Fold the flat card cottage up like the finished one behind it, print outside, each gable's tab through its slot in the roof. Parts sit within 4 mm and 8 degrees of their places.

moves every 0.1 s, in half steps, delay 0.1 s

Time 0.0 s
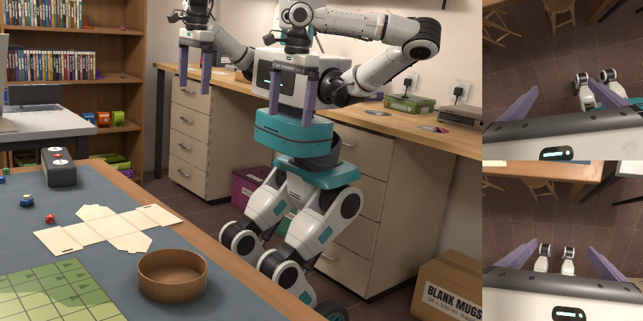C518 R469558605500600500445500583128e461504678 L537565555500600500444501583128e612505546

hold
B503500503
B511500512
B521500524
B531501535
L500502498 B541502545
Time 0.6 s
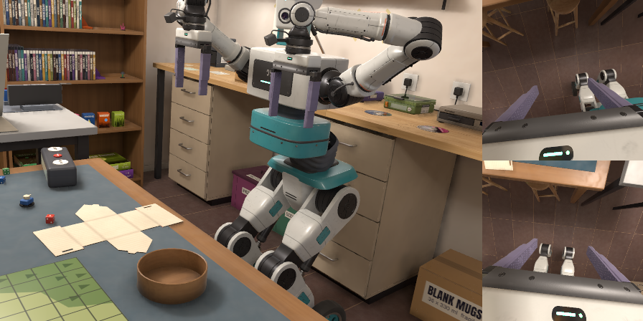C518 R466558594500600500439500579128e453504667 L538565549500600499438501579128e612505544

R501500496 B549502553
B555503561
L500500500 B560504567
B563504570
B565504572
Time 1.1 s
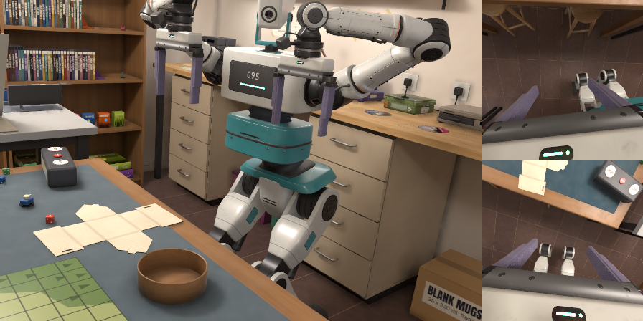C518 R462558557500600500424500565128e435504630 L542565528500600500423501564128e615506540

L502500500 B565504572
B562505570
B559504566
B554503560
B547502552
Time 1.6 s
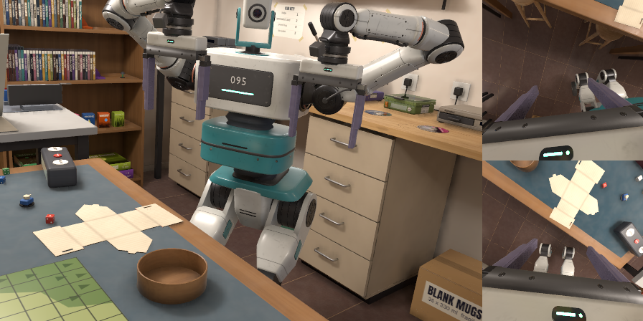C518 R468558506500600500408500540128e422504564 L553565502500600500408500539128e621506535

B539502544
L500498500 B530501534
R500500502 B520501523
L498500502 B510500511
L498500502
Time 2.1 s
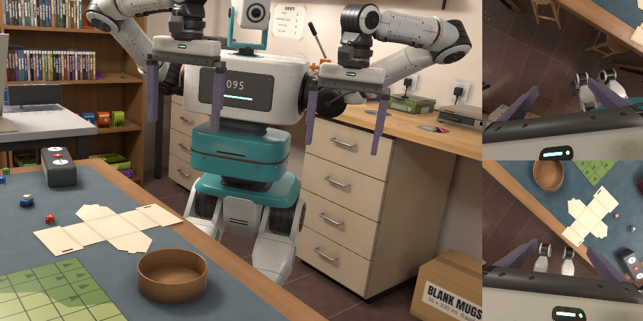C518 R475558488500600500404500529128e422504540 L560565493501600500404500528128e623506533

R498498502
hold
R500500500
hold
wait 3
L504498499500498502500
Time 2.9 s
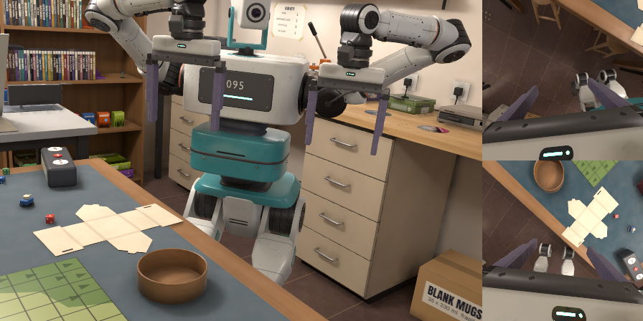C518 R475558488500600500404500529128e422504540 L559565493501600500404501528128e622505533

L507498495499496504500
L511498494498496508500e514512513
L514496493498494510500e519514518
L514496493500494512500e521520517
L516498491500492512500e523526517
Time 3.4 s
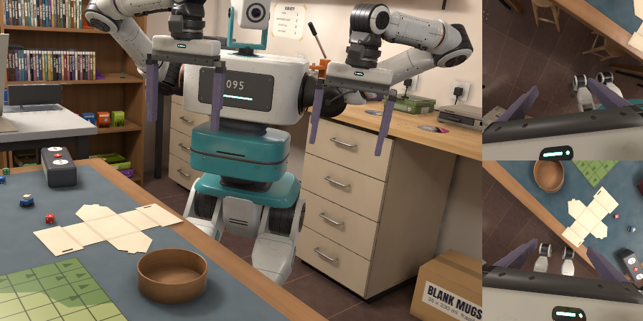C518 R475558488500600500404500529128e422504540 L562564492495600499403496525128e626508536

L519498490499492514500e525534517
L517498489498494518500e527540518
L515502489500494520500e527542518
L513504488499494522500e526550513
L507506487499496524500e523556509
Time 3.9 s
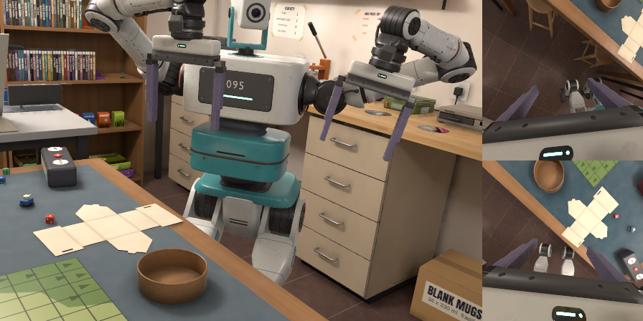C518 R475558488500600500404500529128e422504540 L566564489479598498404479518128e633519541

L501508486501500525500e520560502
L493510486501502525500e515562495
L482510486501504527500e510564490
L472510486501508527500e504564480
L464510486499512524500e498564469
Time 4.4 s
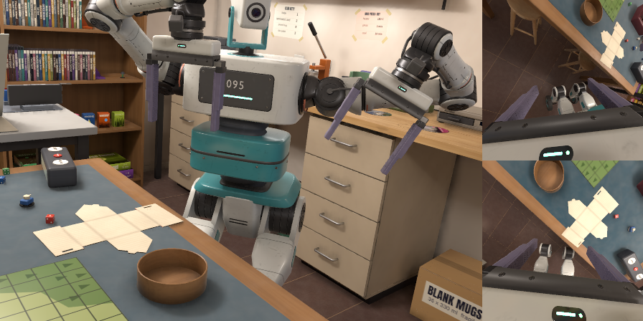C518 R475558488500600500404500529128e422504540 L565566485455589498412456518128e638536541

L456508487499516524500e489566463
Re500498502 L445506489499520522500e483558454
L439506489498522518500e474550446
L429506489497524514500e466540436
L430510492498524508500e460524435
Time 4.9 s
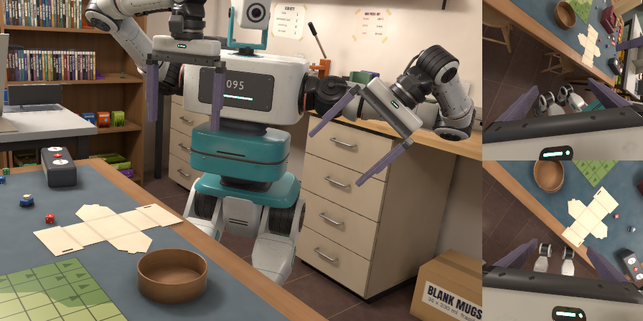C518 R475558488500600500404500529128e422504540 L552568482437577507428438532128e635553529

L436512493496524501500e460514439
L440518496495522495500e459502442
L446524495494520489500e456488444
L454526495493520482500e454482446
L465528493492518480500e455476452
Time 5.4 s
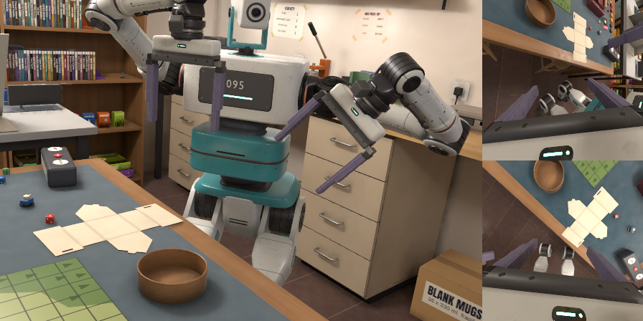C518 R475558488500600500404500529128e422504540 L535573480441578519436440549128e623556512

L471526492490516478500e458468459
L477524491487514475500e461462463
Re500502500 L484520487487512475500e461458470
L491516484487512475500e463458474
L495512483485510474500e464456478
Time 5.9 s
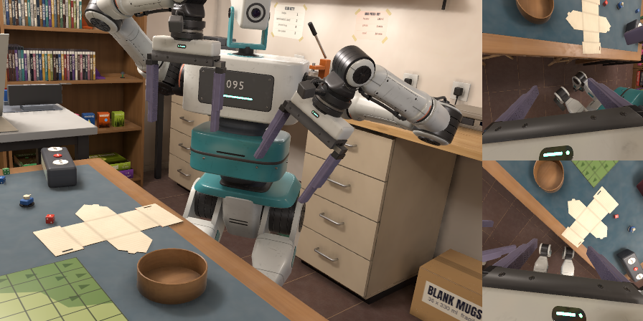C518 R475558488500600500404500529128e422504540 L527580476466592518434463565128e609544499

L500510482485508474500e470454486
L504506480486506477500e470458488
L508502479488504479500e477462493
L510500482488504481500e478464496
L510498484489502483500e480472496
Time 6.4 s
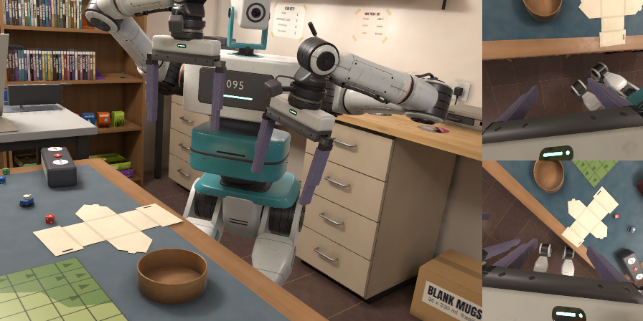C518 R475558488500600500404500529128e422504540 L528582472487599508432485572128e602535496

L509498486491502486500e486474499
L507498487492502490500e490480500
L506496491495500493500e492486500
hold
hold
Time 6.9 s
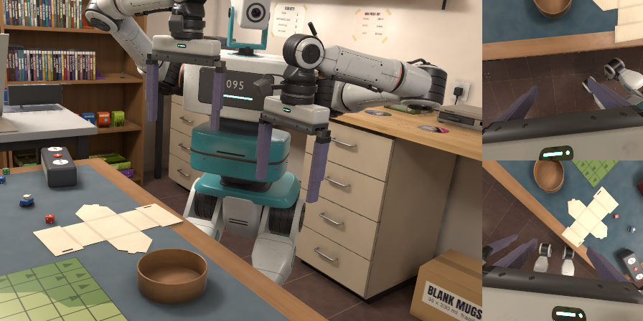C518 R475558488500600500404500529128e422504540 L530582468499600500433499574128e598528495

L500500500
hold
hold
R483510505498504498496 L476506507
R464520507497510495490 L448512516498500500495
R447528509496516491500 L421516525
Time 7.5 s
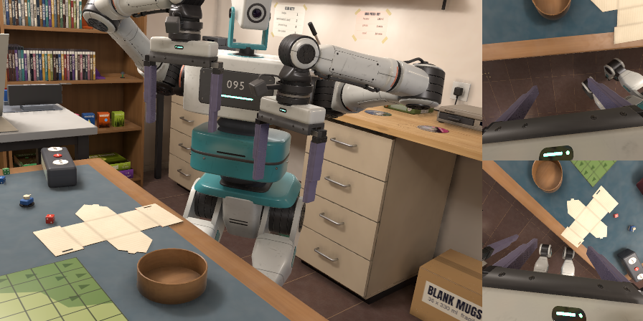C518 R472560489501600499405501531128e420505540 L527582469500600500433500574128e597528495

R438532512496518491483 L410520528500500500492
R434536513496518491500 L404522529e421492480
R434538513496518489493 L404522529500502500496
R436538513496520489500 L406522532
R436542513498520489496 L406526532
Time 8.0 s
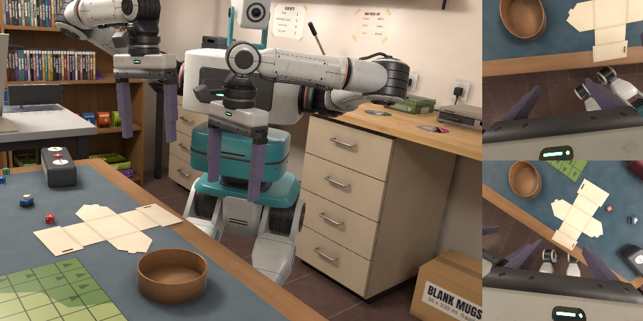C518 R455569492510599493412512547104e400511550 L501588477501600500433501574116e576527489

R436544513498518489500e445532550 L406526530
R436546513498518489500 L406528530
R436550513498518489500 L406530530
R436554511498518489500 L406532528500500502497
R436558511498518489500 L408534528
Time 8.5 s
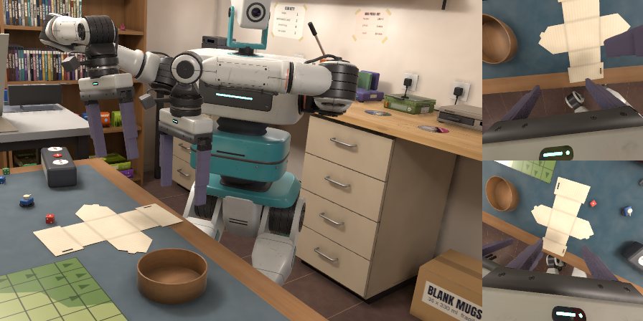C518 R437582495519597489424522561100e384522564 L475596485501600500433501574116e551530488

R440560512498516489500 L413536527500500502497
R453568511500512492500 L430540522
R466570507499510496500e486526528 L450542516
R479558504498506498500 L470534508e471512512
R487540501500504498500 L483524505
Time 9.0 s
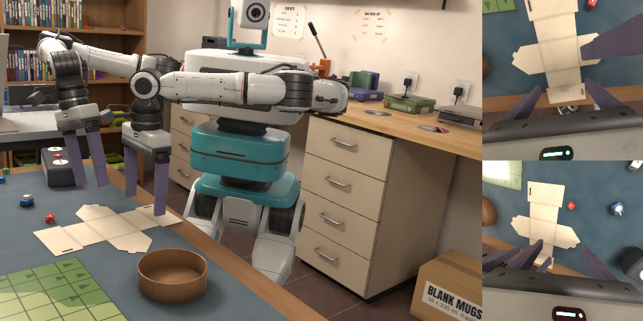C518 R424601498525595484435529570100e376533576 L455607490501600500433501574113e530536494

R494522501 L489512502
hold
R500500500
hold
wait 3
R502506498 L504516499500500500496
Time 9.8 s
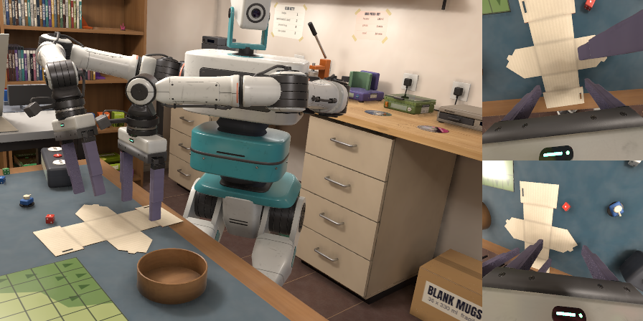C518 R423605498526595485436529571100e376535577 L453609491500600500433500574113e528537495

R505514497 L507532497
R505520497 L505530497
R504522499 L502518498
R504518499498500500500 L500510500
R504512499
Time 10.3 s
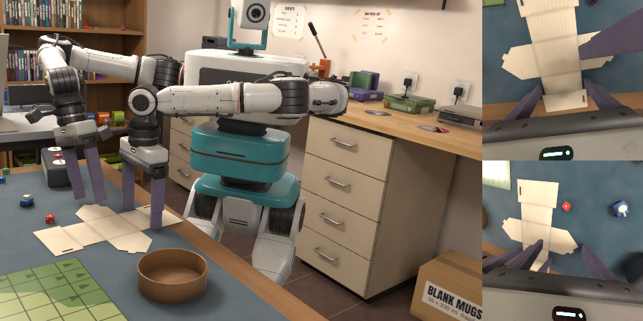C518 R424609498526595485436529571100e376536576 L454615490500600500433500574109e529540494

hold
R500502498
L500502500500500500488
hold
hold
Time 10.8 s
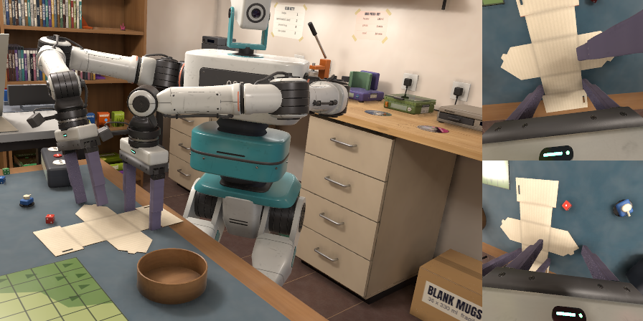C518 R424610497526595484436529571100e376537576 L454615490500600500433500574099e529540494

L500498500
L500492500
L500482500
L500476500
L500478500
L500482500
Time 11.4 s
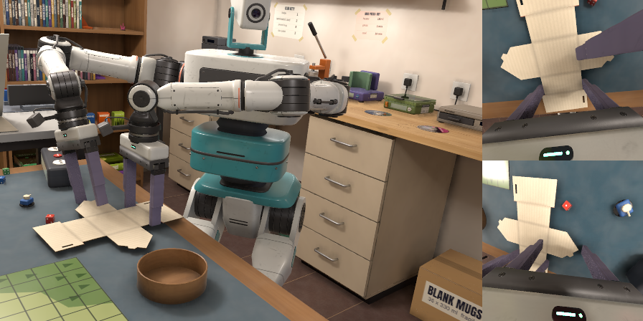C518 R424610497526595484436530571100e376537576 L454611490500600500433500574099e529538495

hold
hold
hold
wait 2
R505500495500502500500 L498500500
R510500490
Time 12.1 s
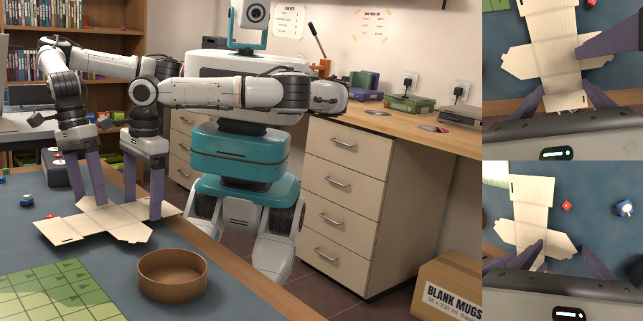C518 R424610497526595484436530571100e376537576 L455609490500600500433500574099e529537495

R511498488
R508498489
R506496493 L500504500
R505490495 L500510500
R505484495 L498516502
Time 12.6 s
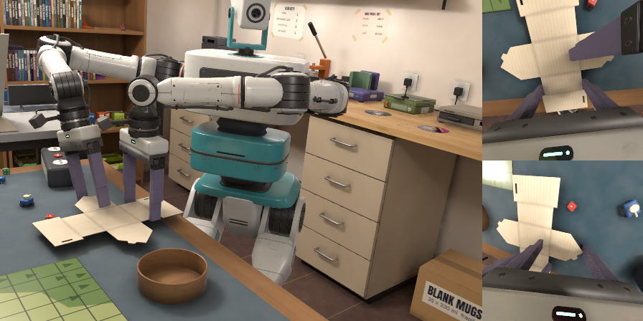C518 R426610495526595484436529571100e377536573 L454610490500600500433500574099e529538495

R505482495500500498500 L498518502
R508482489503500496500 L497518504
R513480484506498493490 L498518502
R518478481510496490500 L498510502502502500500
R518480481517494487460
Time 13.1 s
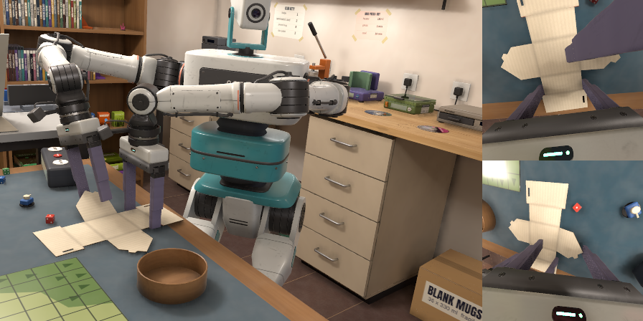C518 R428605493528595487436529572100e378535570 L455615490501600500433501574099e528540495

R514490480522494490500
R510504484526494495460
R505518485529496500468
R501528486528498504475
R498534491523498507500
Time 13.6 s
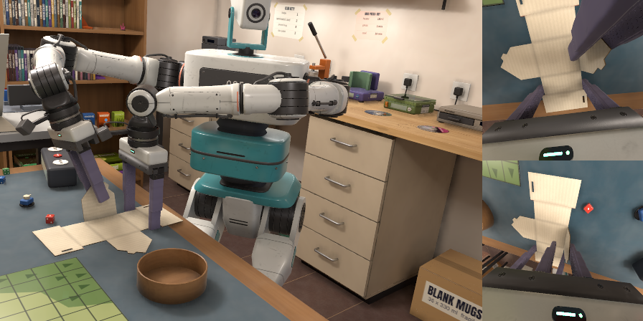C518 R431604488534593510435517574030e387535553 L454615490500600500433500574099e528540495

R494534499517500508494e530508461
R494528501513500507500e524506472
R496524501509500504500e519506477
R498514500e508506489
R498504500
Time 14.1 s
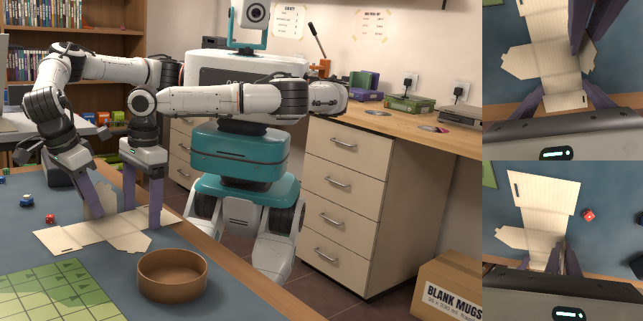C518 R430612487530592526433501575013e395538542 L454615490500600500433500575099e528540495

R498500500500500502500
hold
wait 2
R502500500500500500496
hold
hold
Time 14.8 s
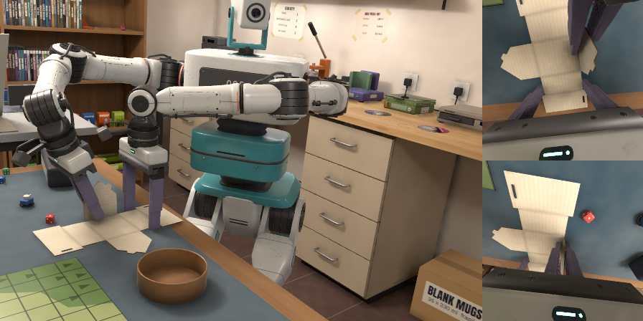C518 R430613487529592526433500575013e396538542 L454615490500600500433500575099e528540495

hold
R500500500500500498497
hold
R500500500500500500497
hold
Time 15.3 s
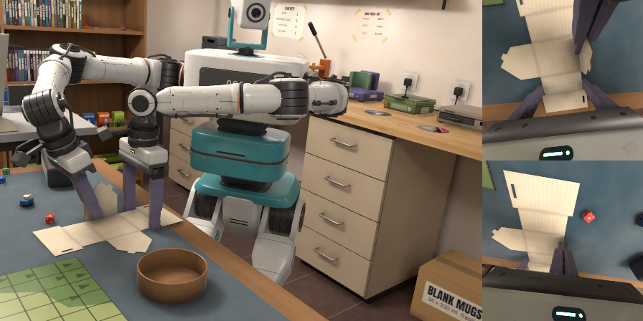C518 R430613487529592526433500575001e396539542 L454615490500600500433500575099e528540495

L500500500500500500513
R500500500500500500504
hold
hold
L500492500
